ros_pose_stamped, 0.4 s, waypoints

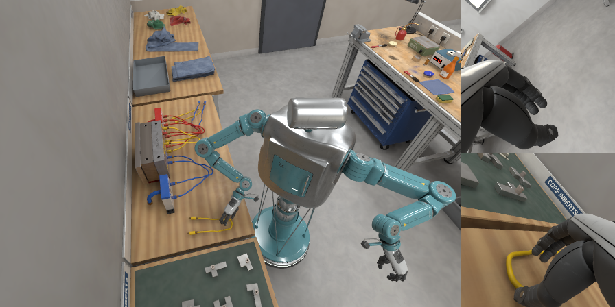R 380 -181 31, 28 -2 -96, 96 -9 28, 50, tips 15 14 124, 21 79 125, 4 79 125. L 275 504 238, 0 0 -100, -34 -94 0, 28, tips 15 -26 125, 21 -68 126, 4 -68 125. Base. Camera 858 217 1305, -51 -40 -76, -59 81 -2
right_pose: {position: {x: 0.3803, y: -0.1814, z: 0.0307}, orientation: {x: 0.732, y: 0.667, z: 0.096, w: 0.103}}
right_gripper: {position: 0.0503}
right_thumb: {thumb_x: 0.0150, thumb_y: 0.0140, thumb_z: 0.1244}
right_index: {index_x: 0.0212, index_y: 0.0791, index_z: 0.1254}
right_middle: {middle_x: 0.0040, middle_y: 0.0793, middle_z: 0.1252}
left_pose: {position: {x: 0.2749, y: 0.5041, z: 0.2382}, orientation: {x: -0.985, y: 0.173, z: 0.000, w: 0.002}}
left_gripper: {position: 0.0277}
left_thumb: {thumb_x: 0.0154, thumb_y: -0.0255, thumb_z: 0.1245}
left_index: {index_x: 0.0207, index_y: -0.0680, index_z: 0.1256}
left_middle: {middle_x: 0.0039, middle_y: -0.0685, middle_z: 0.1251}
base: {forward: 0.0000, left: 0.0000, turn_left: 0.000}

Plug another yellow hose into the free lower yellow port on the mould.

right_pose: {position: {x: 0.3969, y: -0.1772, z: 0.1548}, orientation: {x: 0.725, y: 0.661, z: 0.131, w: 0.142}}
right_gripper: {position: 0.0504}
right_thumb: {thumb_x: 0.0151, thumb_y: 0.0148, thumb_z: 0.1244}
right_middle: {middle_x: 0.0039, middle_y: 0.0792, middle_z: 0.1256}
left_pose: {position: {x: 0.2750, y: 0.5041, z: 0.2381}, orientation: {x: -0.985, y: 0.173, z: 0.000, w: 0.001}}
